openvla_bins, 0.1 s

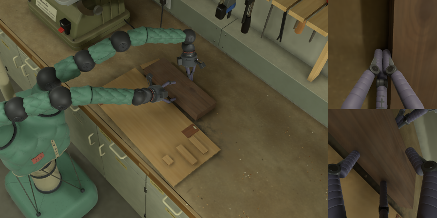R 35 -94 1981, 65 -16 75, 36 -80 -48, 86. L 140 -159 2068, 8 83 55, -33 54 -77, 2. Camera 1605, 5 -58 -81

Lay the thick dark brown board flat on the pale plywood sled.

128 125 123 128 128 128 199 128 125 124 128 128 128 0
